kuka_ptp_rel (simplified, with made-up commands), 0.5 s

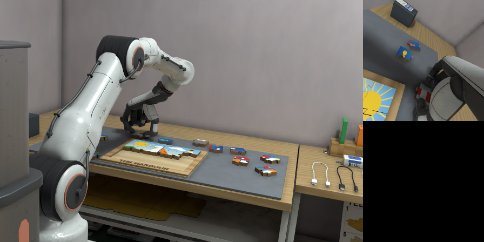R joints 4 41 64 14 86 -118, 738 89 15, 1 2 -100, 23 97 2, 22, tips 24 36 155, 24 98 156, 9 61 102, -14 57 91, -30 56 82. Torso joints 310. Base. Camera -592 -445 434, 93 27 -24, 29 -95 8

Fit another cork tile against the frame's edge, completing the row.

PTP_REL {A1 0.69, A2 -4.57, A3 3.05, A4 0.61, A5 -2.48, A6 6.06}
GRIP(6.7)
SET_thumb({thumb_x -0.1, thumb_y 2.1, thumb_z 0.0})
SET_index({index_x 0.2, index_y -2.5, index_z 0.4})
SET_middle({middle_x 0.0, middle_y 0.6, middle_z -7.0})
SET_ring({ring_x 0.2, ring_y 0.8, ring_z -7.0})
SET_little({little_x -0.1, little_y 2.1, little_z -5.7})
